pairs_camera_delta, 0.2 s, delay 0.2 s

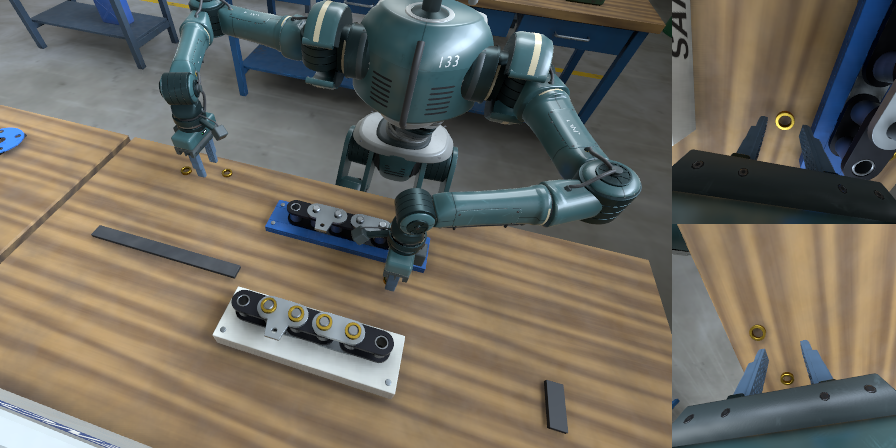R -324 -149 878, -2 62 79, -29 75 -60, 46. L 121 107 740, -4 62 79, 28 -75 60, 45. Base. Camera 673, 4 -62 -78

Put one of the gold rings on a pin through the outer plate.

R: position x=-72 y=-7 z=+42 rotation rx=-0.3 ry=-0.1 rz=+0.2 | L: position x=+0 y=+0 z=+0 | base forward=+0 left=+0 turn_left=+0.0
